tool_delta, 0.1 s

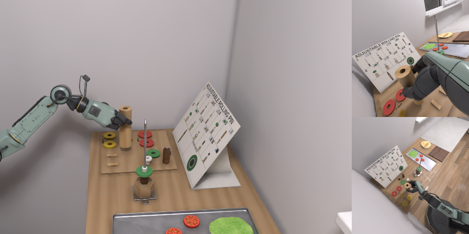R -168 678 1264, 59 58 56, 68 0 -73, 26, tips 19 24 148, 20 85 150, 8 52 79, -13 50 71. Camera 1643, 3 46 89, 100 -6 0

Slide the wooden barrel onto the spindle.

R527522468498500502485t502520495i503480495m500501498r500500498
